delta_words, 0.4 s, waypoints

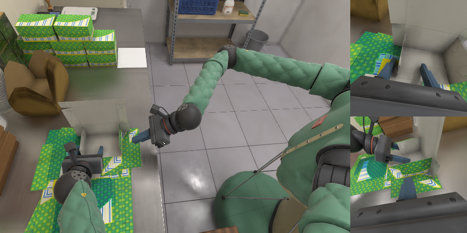R -81 610 357, -83 55 -14, -17 0 99, 0. L -244 657 331, -14 57 81, 99 5 14, 64. Camera 677, 8 79 61, 100 -10 0

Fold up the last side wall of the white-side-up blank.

R right 9 up 10 tipaway 0 open 1 L up 11 near 3 tipnear 1 cw 1 tipleft 1 open 1
